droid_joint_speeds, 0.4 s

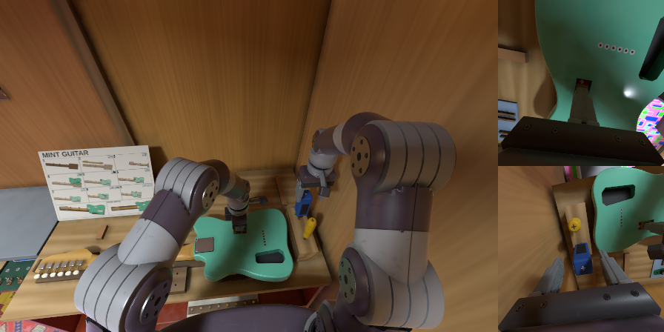R joints 9 14 14 103 0 49 -9, 431 -251 254, 1 0 -100, 0 100 0, 66. L joints -29 33 31 82 0 34 119, 435 -17 94, 0 0 -100, -100 0 0, 0. Torso joints 727. Base. Camera 25 -10 806, 71 -7 -70, -10 -99 0

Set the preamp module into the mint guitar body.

[0.00, 0.00, 0.00, 0.00, 0.00, 0.00, 0.00, 0.30, 0.25, 0.11, -0.18, -0.24, -0.27, 0.22, -0.82, 0.42, 0.000, 0.000, 0.000, 0.000]
